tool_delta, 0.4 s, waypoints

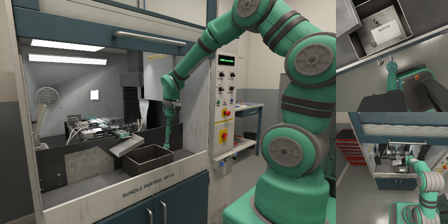R -10 304 814, -9 98 16, 89 1 45, 40. Camera 478, 0 16 99, 100 1 0

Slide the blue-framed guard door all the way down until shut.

R471498445504505476500
